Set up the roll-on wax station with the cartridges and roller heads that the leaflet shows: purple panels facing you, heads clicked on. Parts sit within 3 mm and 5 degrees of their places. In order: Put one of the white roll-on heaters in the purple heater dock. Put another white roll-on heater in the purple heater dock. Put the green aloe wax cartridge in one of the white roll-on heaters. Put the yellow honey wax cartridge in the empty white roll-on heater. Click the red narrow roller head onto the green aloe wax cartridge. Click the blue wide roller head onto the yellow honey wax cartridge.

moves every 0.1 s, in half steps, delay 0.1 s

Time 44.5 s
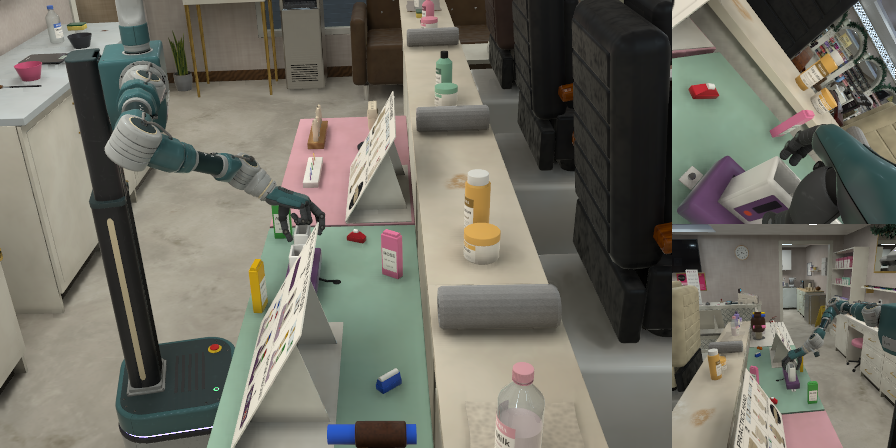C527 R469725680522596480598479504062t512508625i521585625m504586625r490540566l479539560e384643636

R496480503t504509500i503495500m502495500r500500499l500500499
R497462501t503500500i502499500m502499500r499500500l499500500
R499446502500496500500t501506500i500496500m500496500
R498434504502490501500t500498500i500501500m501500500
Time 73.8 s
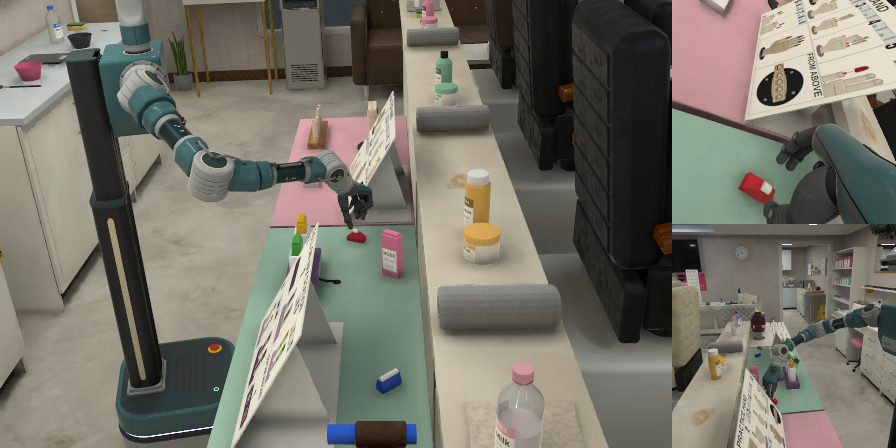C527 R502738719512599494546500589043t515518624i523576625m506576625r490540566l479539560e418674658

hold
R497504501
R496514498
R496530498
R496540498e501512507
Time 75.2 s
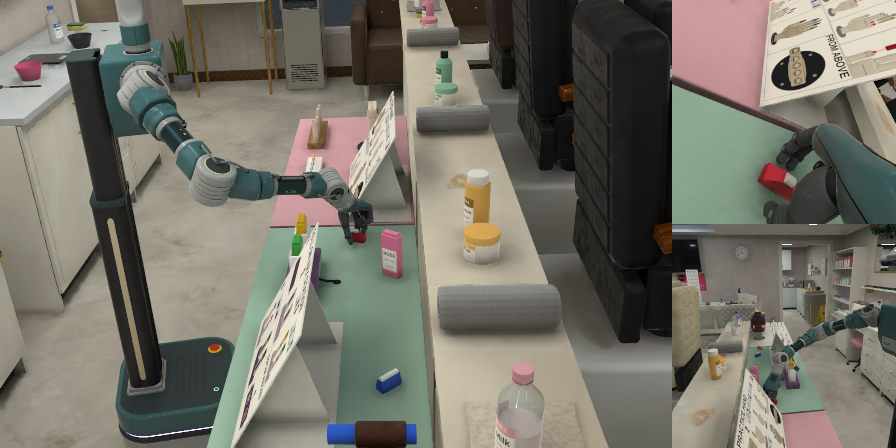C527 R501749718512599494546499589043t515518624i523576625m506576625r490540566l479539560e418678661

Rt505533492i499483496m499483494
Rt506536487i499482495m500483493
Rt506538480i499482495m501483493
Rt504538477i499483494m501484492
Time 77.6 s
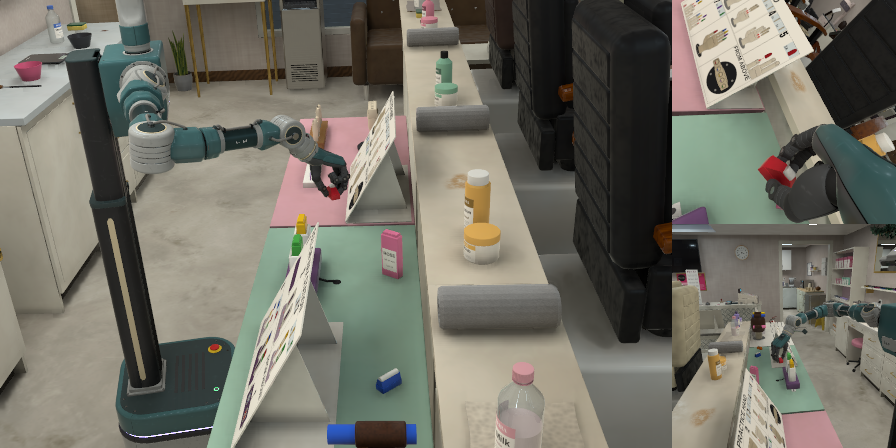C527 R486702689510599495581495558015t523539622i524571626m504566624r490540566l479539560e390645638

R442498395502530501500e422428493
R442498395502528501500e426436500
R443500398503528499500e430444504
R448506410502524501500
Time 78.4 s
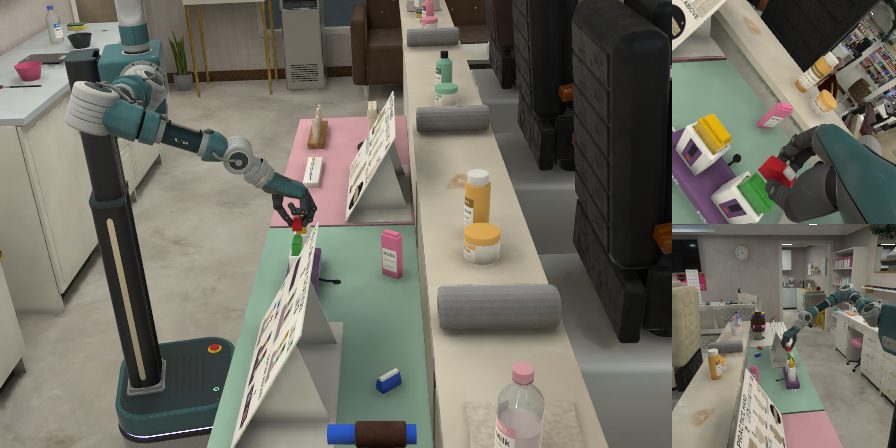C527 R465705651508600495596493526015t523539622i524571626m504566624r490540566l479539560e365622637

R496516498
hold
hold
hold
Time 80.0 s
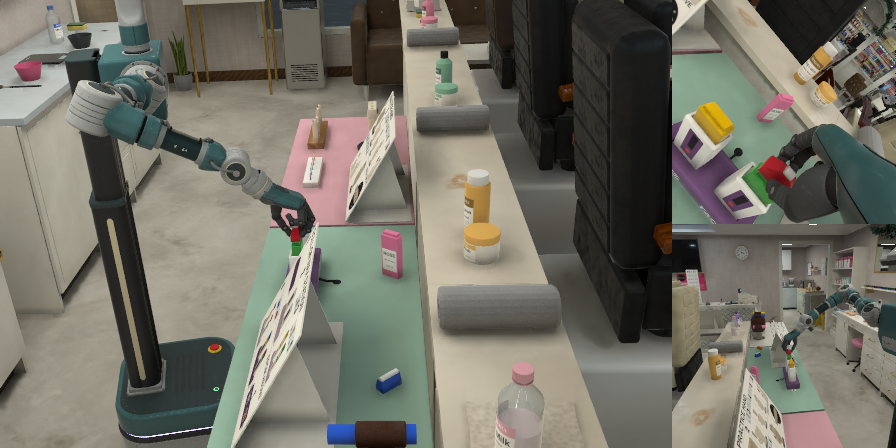C527 R465710650509599495597492523015t523539622i524571626m504566624r490540566l479539560e367623637

R500514504
R498518504
R498522504
R498528504
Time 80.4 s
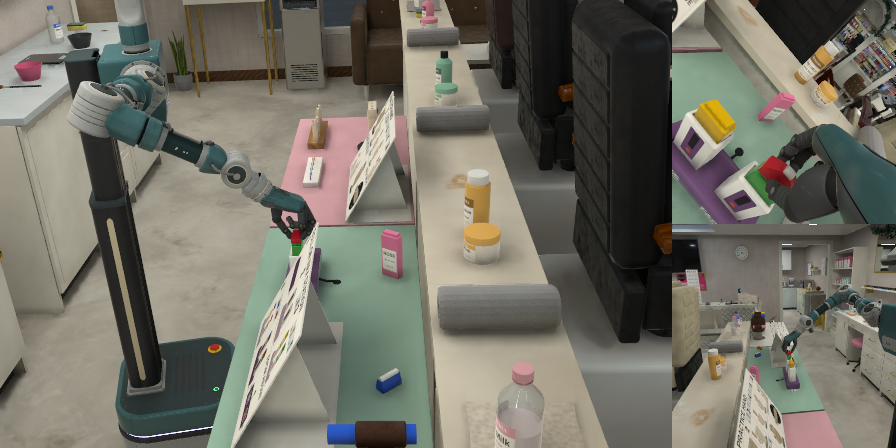C527 R465711650510599495597491523015t523538622i524571626m504566623r490540566l479539560e368624637

R499528502
hold
R498510504
R498500504
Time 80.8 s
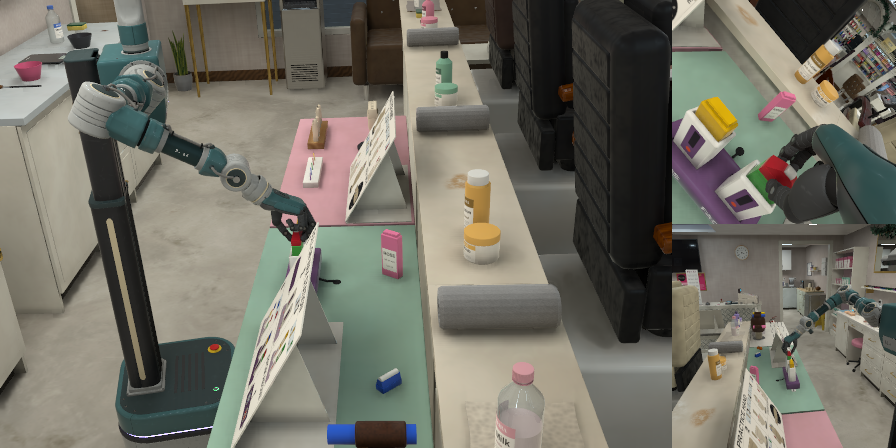C527 R465713650510599496597491523015t523538622i523571625m504566623r490540566l479539560e368624637

R498500504
R498500504
hold
hold
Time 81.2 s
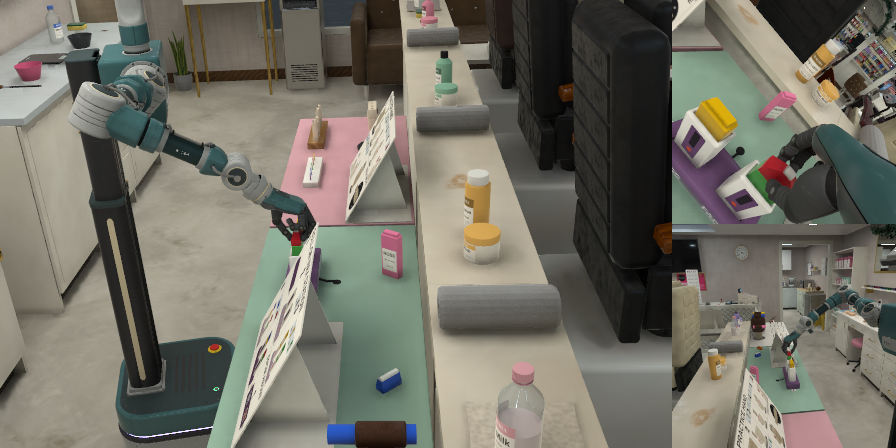C527 R465712650509599495597492523015t523538622i524571626m504566623r490540566l479539560e368624637

Rt495513494i500498499m500501499
Rt490477500i501512500m500510499
Rt491477500i500512500m501508498
Rt495478500i501513499m501509497
Rt497488500i499501500m500507501
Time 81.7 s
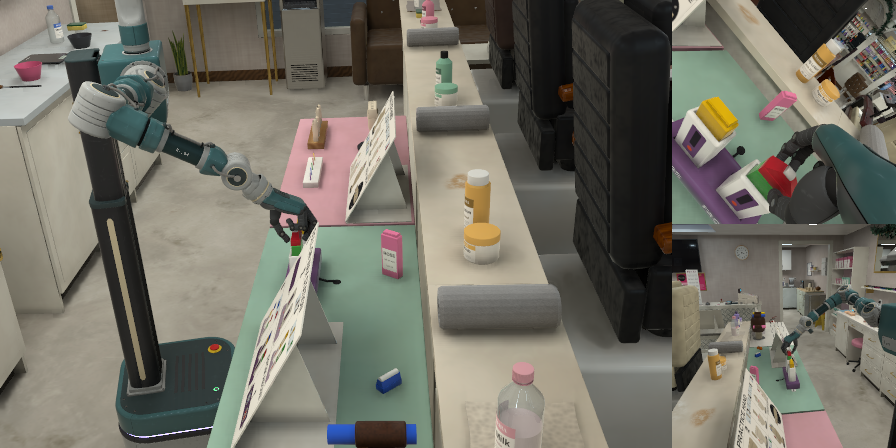C527 R465712650509599495597492523043t515520622i524582626m505574622r490540566l479539560e368624637

Rt497498501i498495500m499504503
Rt497502502i497493500m499500503
Ri498496500m500498502
hold
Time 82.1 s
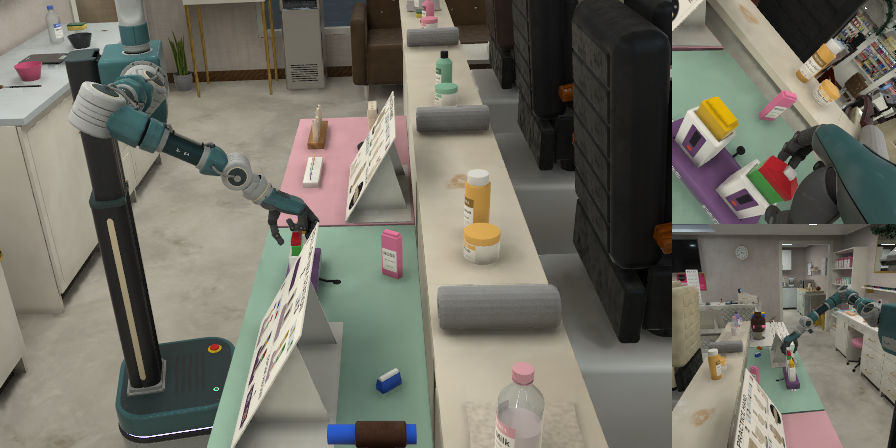C527 R465712650509599495597492523050t512515623i522579625m504579624r490540566l479539560e368624637

hold
hold
R498486504
R498468504
R500440504
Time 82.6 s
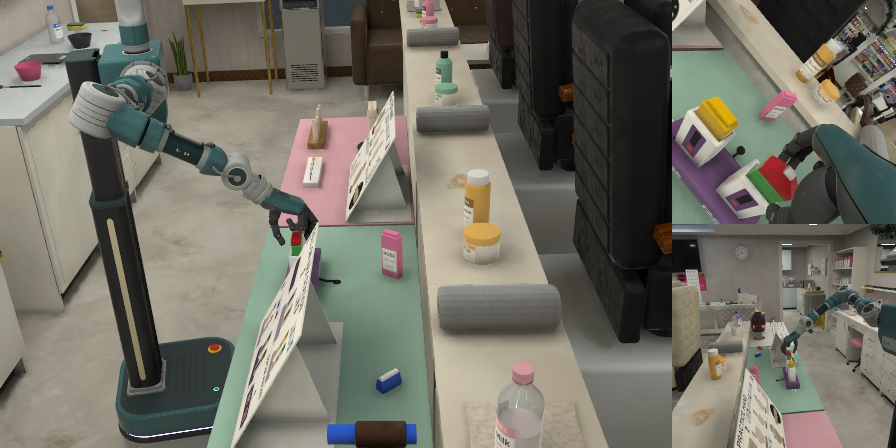C527 R465711650509599495597492523046t511517624i521578625m504578625r490540566l479539560e367623637

R500418504
R500398504
R498390504
R498392504
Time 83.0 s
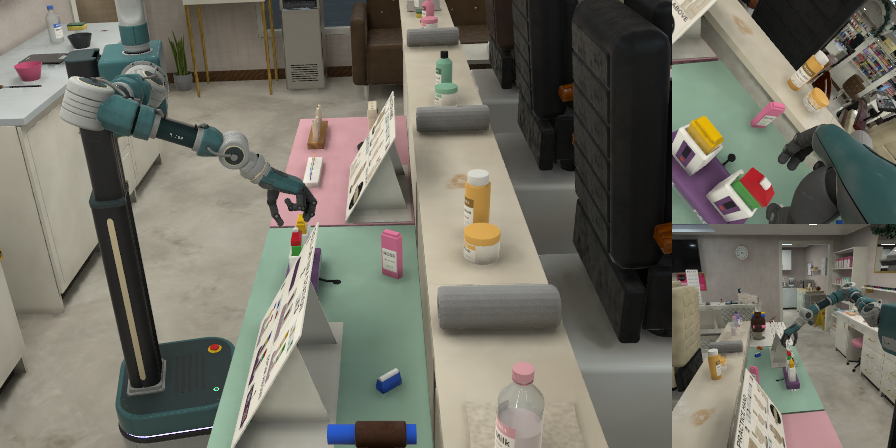C527 R465694650509599495597492523046t511517624i521578625m504578625r490540566l479539560e360619639

R498404504
R501428503
R501454503
R501478503
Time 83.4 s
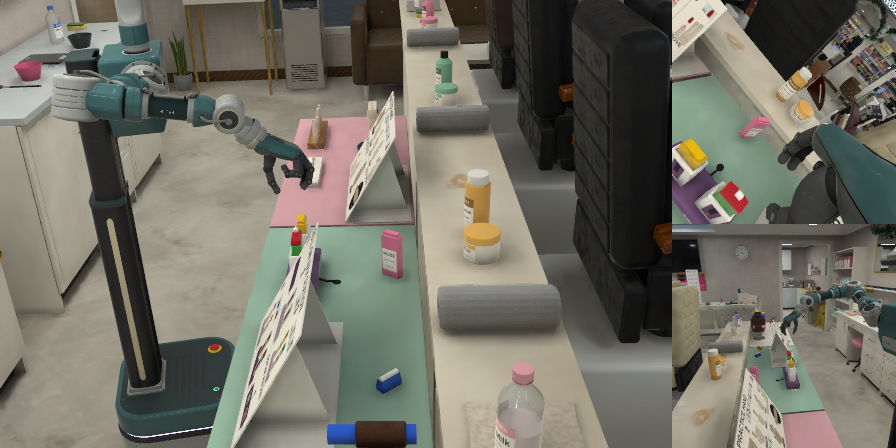C527 R465677650509599495597492523046t511517624i521578625m504578625r490540566l479539560e357617640

R499492502
hold
hold
hold
B499498501
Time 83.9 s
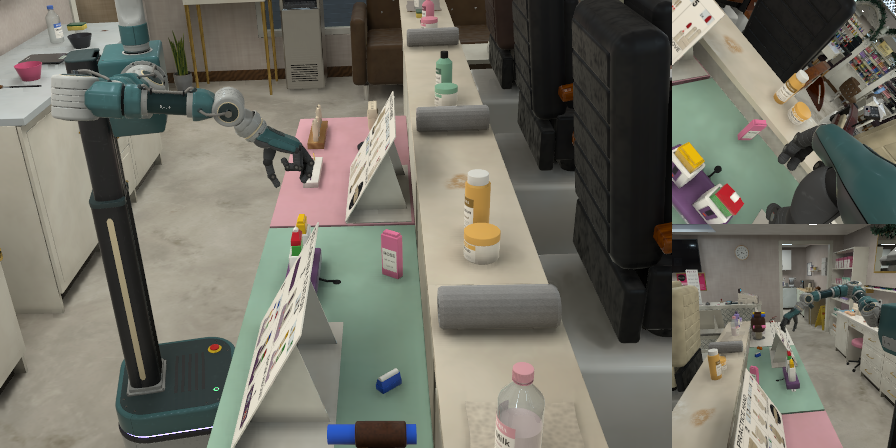C527 R465675650509599495597492523046t511517624i521578625m504578625r490540566l479539560e357617640

B498495503
B495491506
B493487509
B491484511
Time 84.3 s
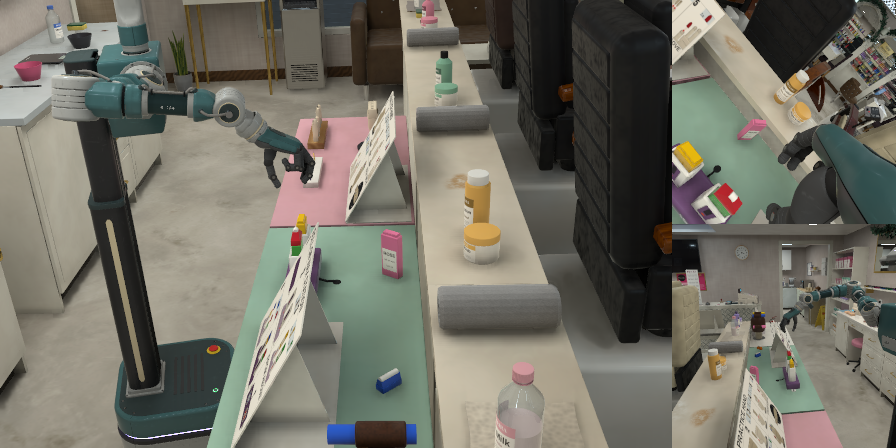C527 R466675649509599495597493525046t511517624i521578625m504578625r490540566l479539560e357617637

B490480513
B488477516
B487473518
B485470520
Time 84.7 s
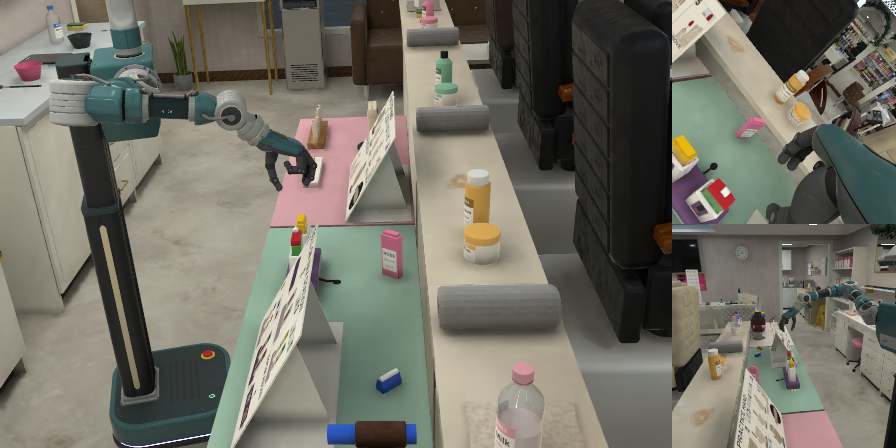C527 R467675645509599496596492528046t511517624i521578625m504578625r490540566l479539560e359617630

B484467522
B482464525
B481461526
B479458528
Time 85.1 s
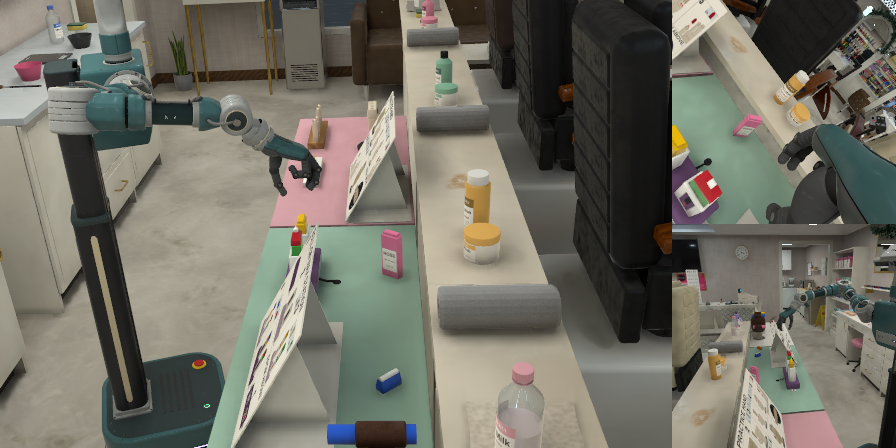C527 R470675637509599496593492535046t511517624i521578625m504578625r490540566l479539560e364617613

B478456529
B477454531
B477453532
B476451533
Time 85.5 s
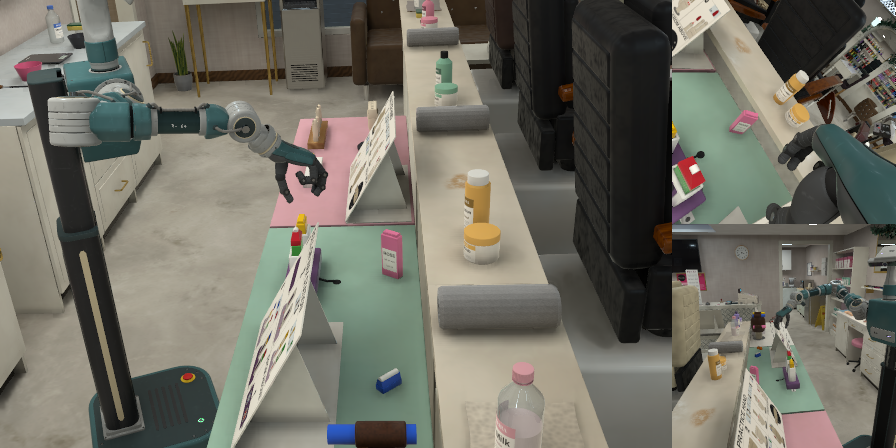C527 R474675629510599497590492542046t511517624i521578625m504578625r490540566l479539560e369617600

B476449534
B475448535
B474447536
B474447536
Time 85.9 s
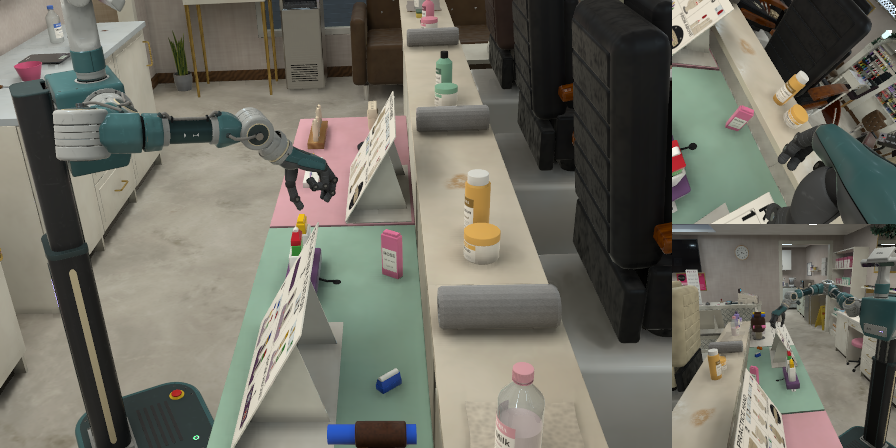C527 R480675619510599498585492552046t511517624i521578625m504578625r490540566l479539560e380617576

B474446536
B474446536
B474446536
B474447536
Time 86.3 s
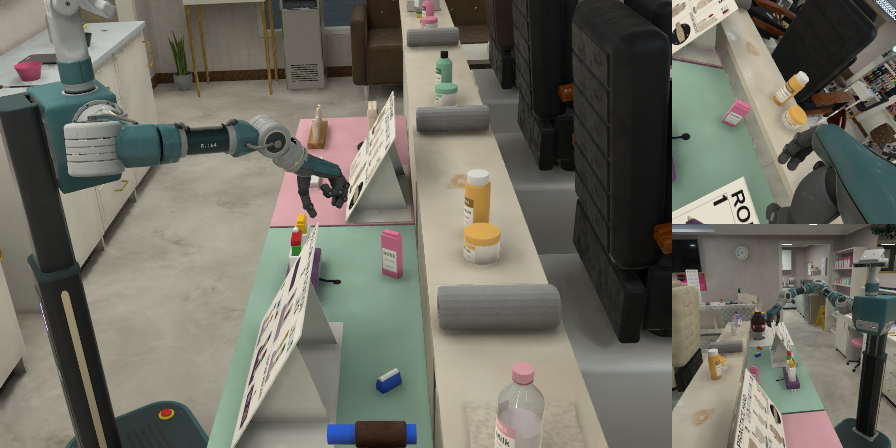C527 R487675610510599499580492560046t511517624i521578625m504578625r490540566l479539560e392617557

B474448535
B475449534
B476450533
B477451533
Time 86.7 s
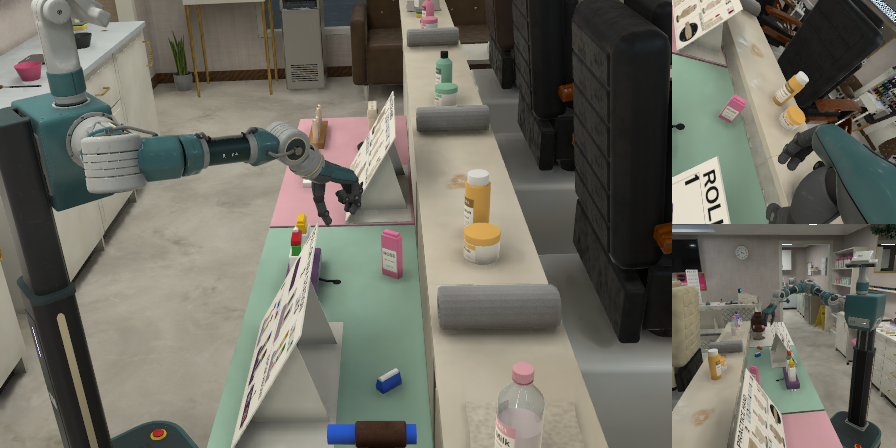C527 R494675603510599500574492567046t511517624i521578625m504578625r490540566l479539560e402617544

B477453532
B478455530
B479458528
B480460527
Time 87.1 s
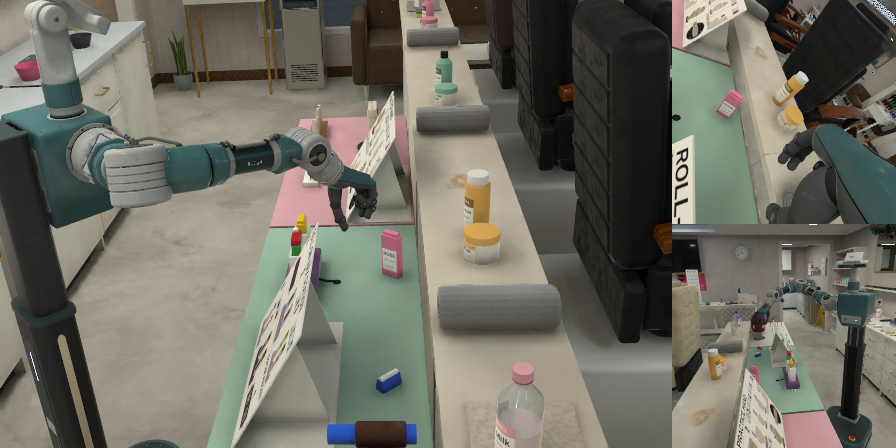C527 R502675595510599501567492574046t511517624i521578625m504578625r490540566l479539560e419617526

B481463525
B482466523
B484469521
B486472519
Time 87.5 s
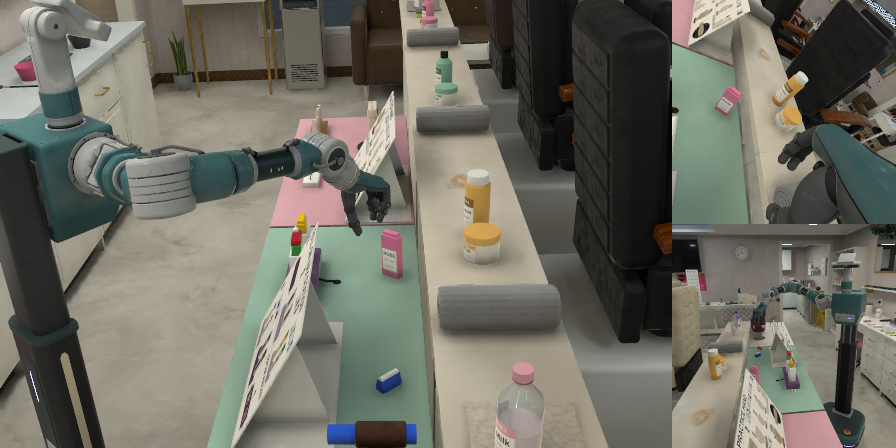C527 R508675591510599502563492577046t511517624i521578625m504578625r490540566l479539560e427617518

B488475517
B489478515
B491482512
B493486509
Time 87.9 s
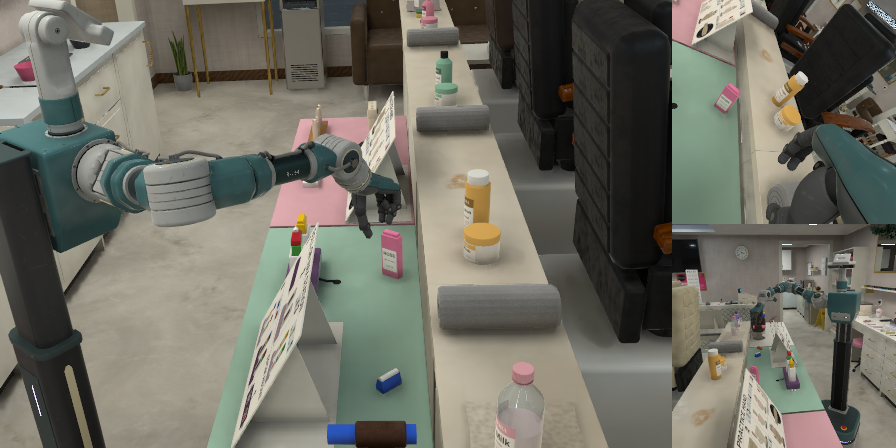C527 R512675589510599502559492580046t511517624i521578625m504578625r490540566l479539560e435617511

B495490507
B496493505
hold
hold
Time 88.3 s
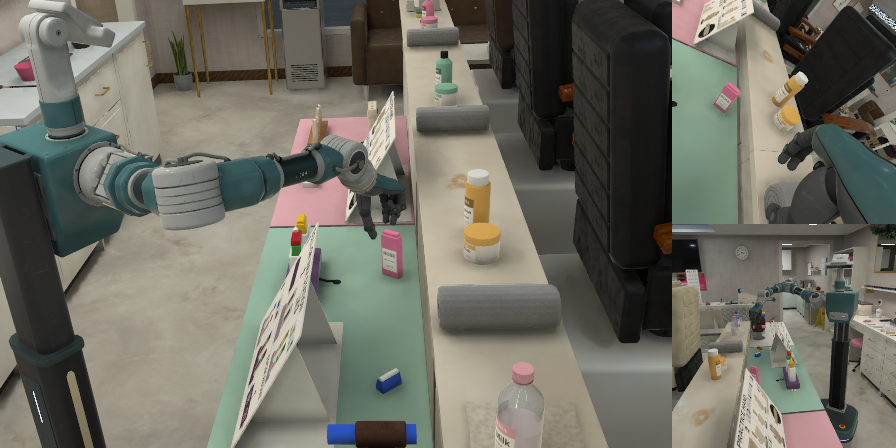C527 R514675587510599502558492581046t511517624i521578625m504578625r490540566l479539560e439617508

hold
hold
hold
hold
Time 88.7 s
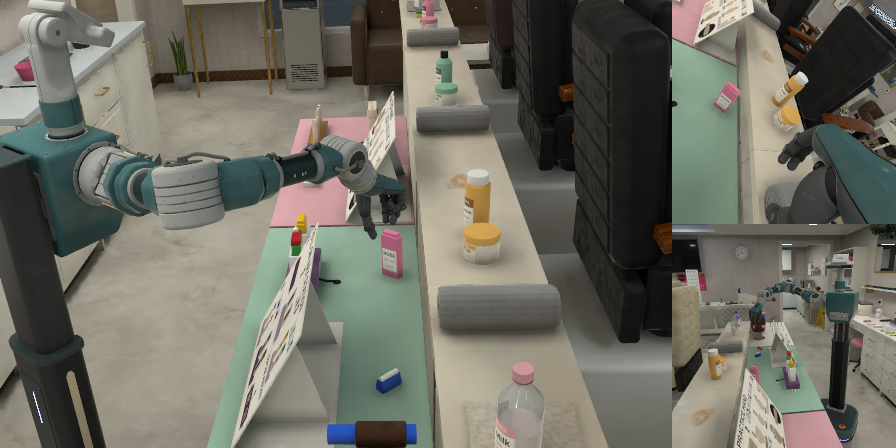C527 R514675587510599502558492581046t511517624i521578625m504578625r490540566l479539560e439617508

R496506498500496500500t504500500i503500500m502500500
R497514494500490500500t504506500i502497500m502497500r500500499l500500499
R498526487497482501500t503500500i502499500m501499500r499500500
R499538481497474501500t501505500i500497500m500497500
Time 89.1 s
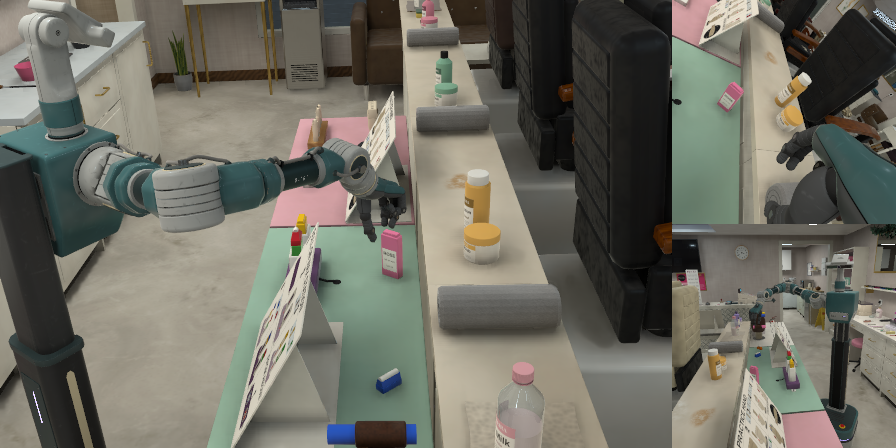C527 R514677586510599502554493584042t515520624i523577625m506576625r490540566l478539560e439618508

R499550477496468503500t500498500i501500500m500501500r500500501l501500500
R500556475496464503500
R500558473496462503500i500501500m500501500
R499558472497460501500
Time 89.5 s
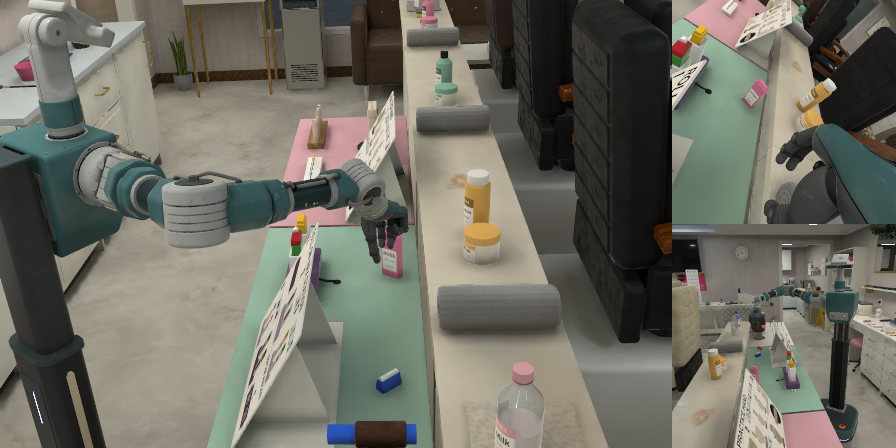C527 R514689581507600502531496595043t515518624i524576625m506577625r490540566l479539559e442626507

R499558472497460501500
R499558472497460501500
R499560472496462503500
R499560472496462503500
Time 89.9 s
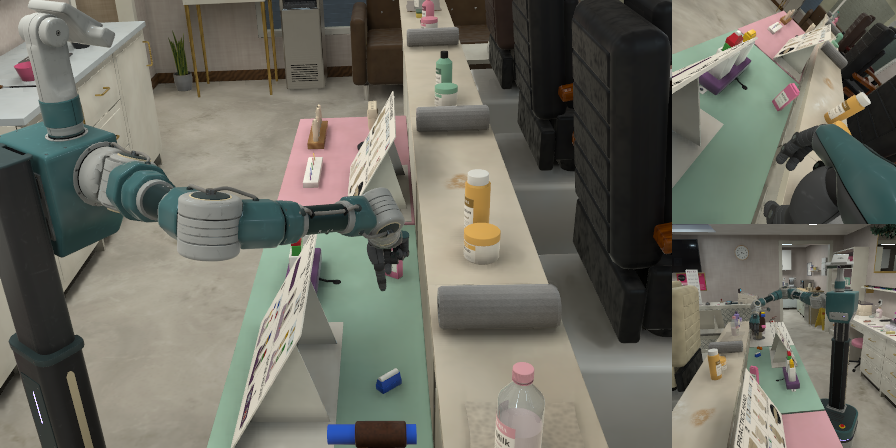C527 R514699576506600502507498600044t515518624i524576625m506577625r490540566l479539559e445631509

R500560470496460503500
R500558470497460501500
R499558472497460501500
R499558472497462501500
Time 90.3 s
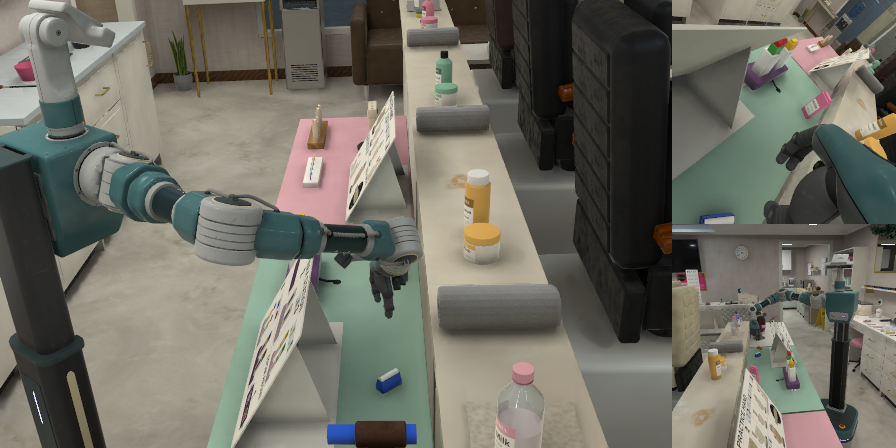C527 R515713569504600501476500597044t515518624i524576625m506577625r490540566l479539559e453636514

R499558472496462503500
R500558470496462503500
R499558472499462502500
R498556474499466502500
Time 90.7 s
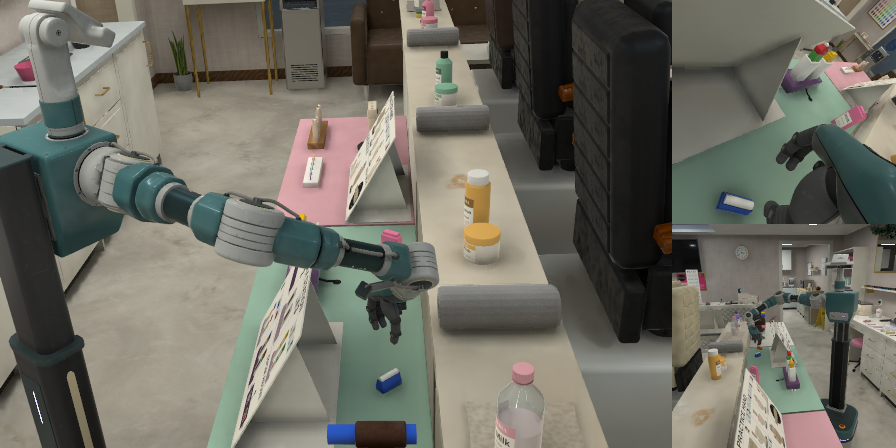C527 R515724564502600501454500589044t515518624i524576625m506577625r490540566l479539559e458640519

R499548481499474502500
R498540487497480501500
R497528492
R496516495
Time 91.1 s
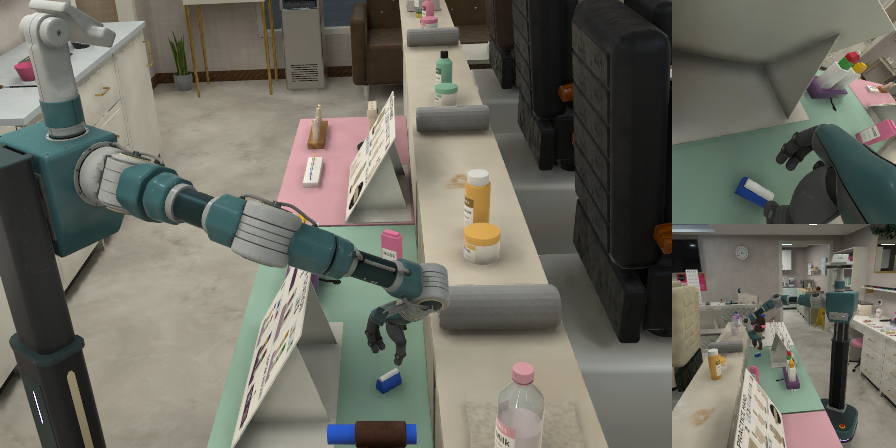C527 R515734560501600500439500579044t515518624i524576625m506577625r490540566l479539559e464645527

R496506498500500500500
hold
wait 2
R496502498
R496510498
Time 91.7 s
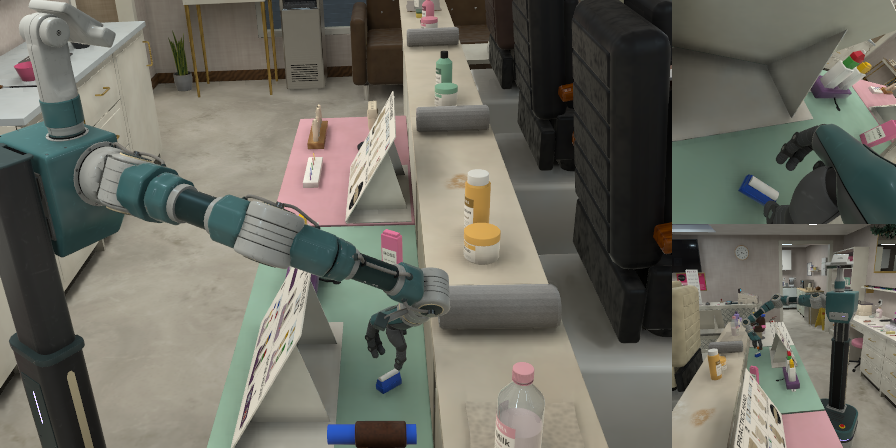C527 R515735560501600500439500579044t515518624i524576625m506577625r490540566l479539559e465646528

R496524495
R497534496
R497542496499500497500
R497542501
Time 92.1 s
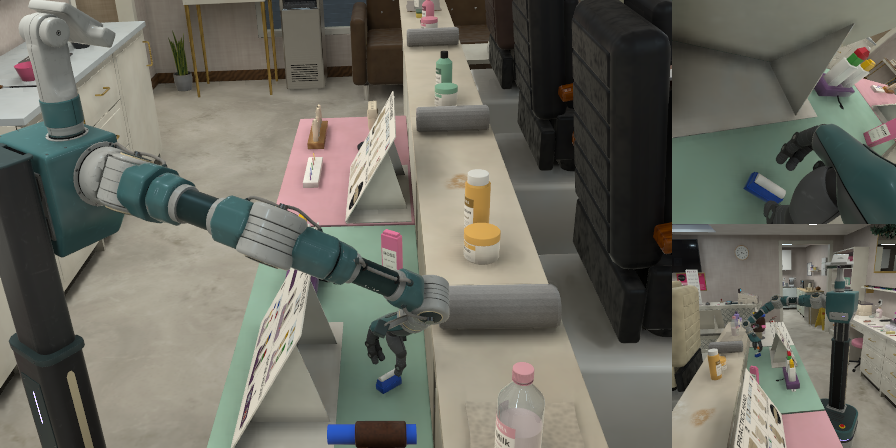C527 R515741559500600500439500579044t515518624i524576625m506577625r490540566l479539559e467649530

R496538500
R496532500
R496522500
R496512500
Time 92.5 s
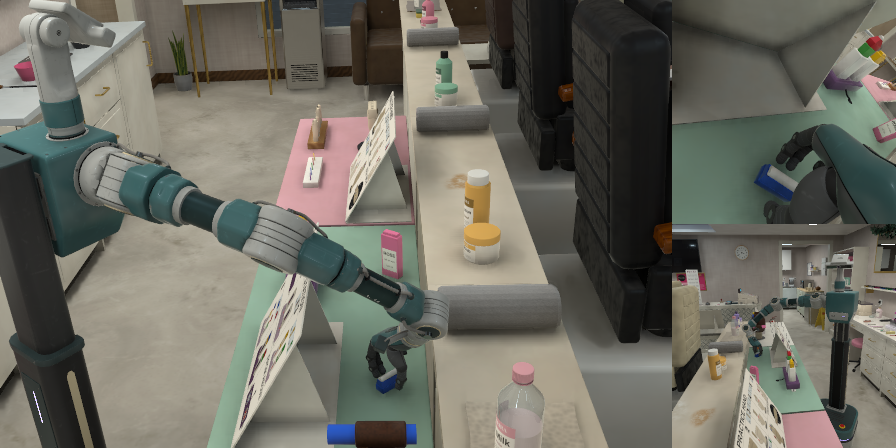C527 R515749559501600500439501579044t515518624i524576625m506577625r490540566l479539559e468652534

hold
hold
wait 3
R498496499
hold
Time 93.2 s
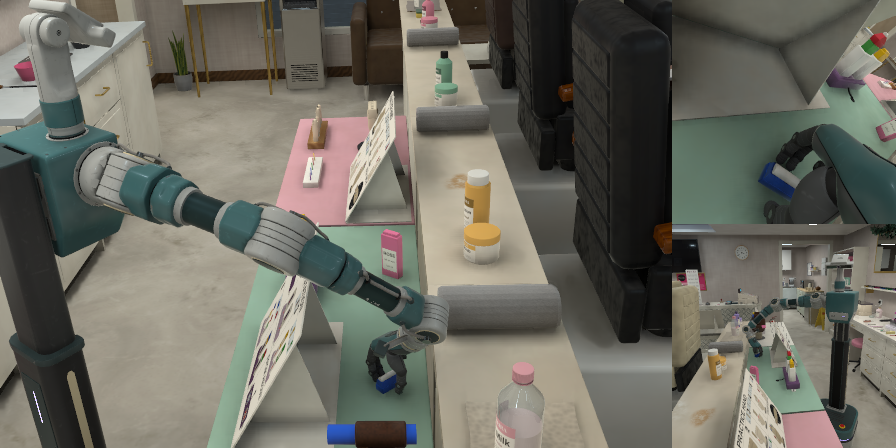C527 R515750559502600500439501579044t515518624i524576625m506577625r490540566l479539559e468653534

hold
R496498500
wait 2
Rt502513501i498491501m498490501
Rt503524499i498483497m498484496
Rt505534491i499482496m499483494
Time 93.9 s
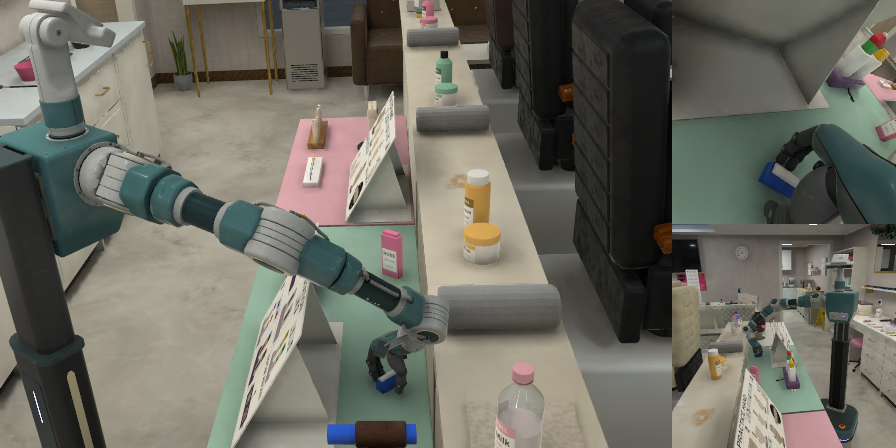C527 R515750559502600500439501579039t515521624i523574626m505574626r490540566l479539559e468653534

Rt506535486i499483494m500484492
Rt505538480i499483494m501484492
Rt503539478i499483494m501484492
Rt501539477
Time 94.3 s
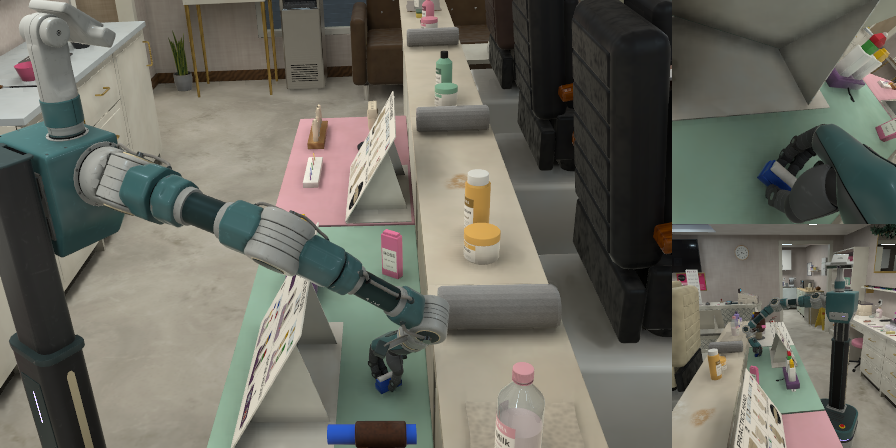C527 R515750559502600500439501579016t521534624i523567625m505564623r490540566l479539559e468653534

Rt500537478i498481494m500484492
Ri498480493m500483491
hold
hold
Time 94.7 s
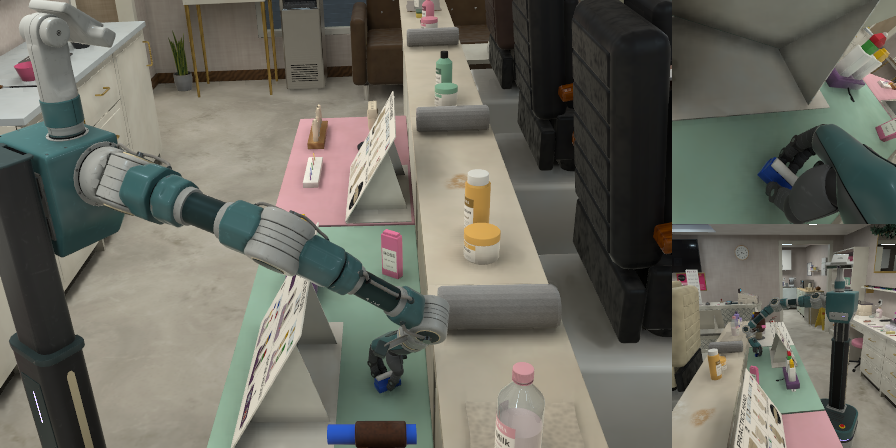C527 R515750559502600500439501579016t521536623i523569625m505565623r490540566l479539559e468653534

R496488503500502500500
R498478508500504500500
R501462521502510501500
R503454538502516501500
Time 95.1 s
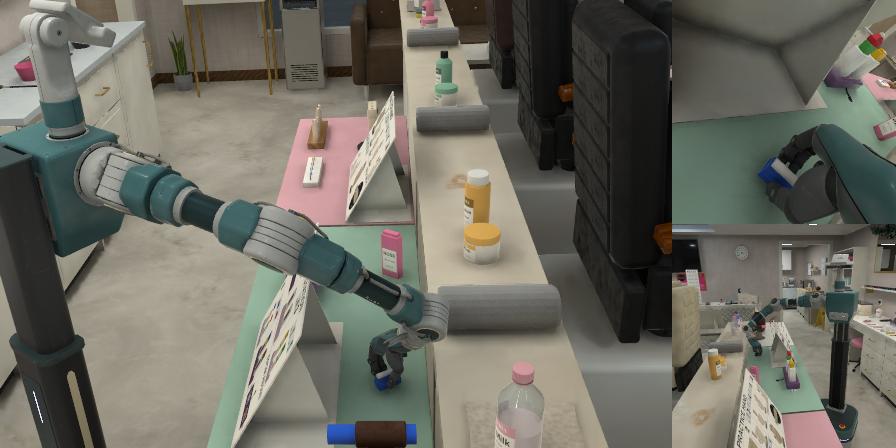C527 R515748559501600500440501580016t521536623i523568625m505565623r490540566l479539559e468651533

R509446561501526498500
R513444579501534498500
R515442589503540499500
R515444589502540501500
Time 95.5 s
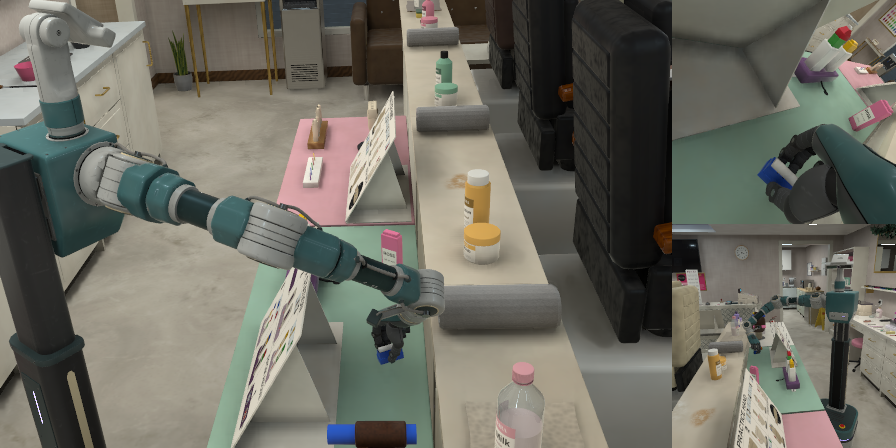C527 R518737573502600500457500590016t521536623i523568625m505565623r490540566l479539559e465646528

R514444591502540501500
R515444592502542501500
R515446593503542499500
R513448592503542499500
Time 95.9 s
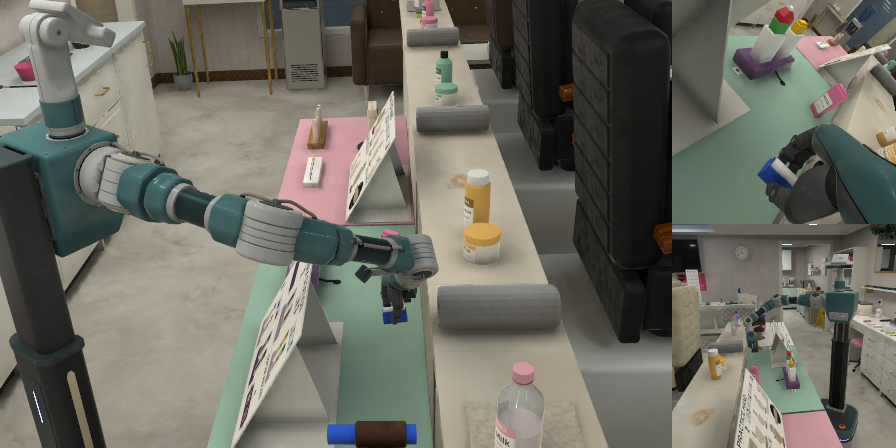C527 R521727589501600501481499598016t521536623i523568625m505565623r490540566l479539559e465645528

R505454595503542499500
R497460597502542501500
R488468602502540501500
R483476602503542499500
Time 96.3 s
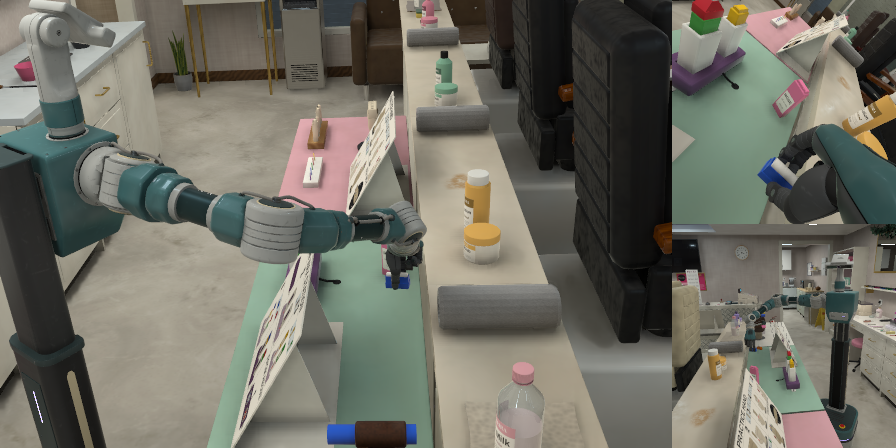C527 R523718608502600502510498600016t521536623i523568625m505565623r490540566l479539559e466645530

R479480604503542499500
R475482604502542501500e526502545
R475482604502542501500e529498553
R472482601503542499500e528502560
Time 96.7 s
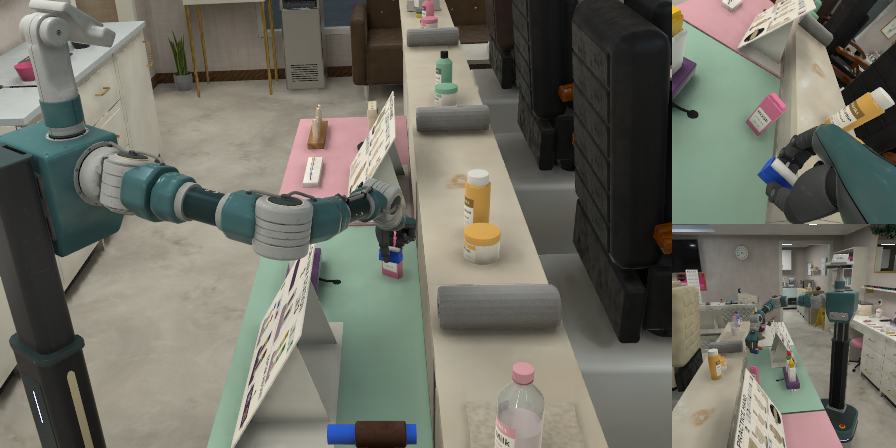C527 R520713632502600503540497591016t521536623i523568625m505565623r490540566l479539559e472646540

R459484591503542499500
R444484581502542501500
R428484569502544501500
R417482560502544501500
